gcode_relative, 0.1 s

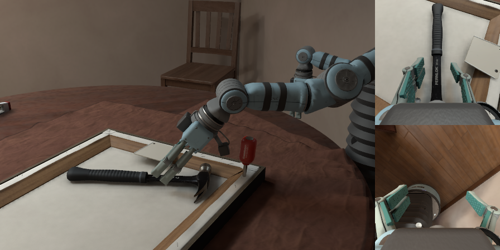R 455 -212 676, 0 0 -100, 0 -100 0, 120. L 515 650 812, 59 28 -76, 42 -91 -1, 60. Camera -2 1397 1283, 48 -79 -38, -86 -52 -1

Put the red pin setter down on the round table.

T2 G91 G1 X-0.6 Y-2.7 Z12.6 A0.2 B-0.2 C0.5 S61.4
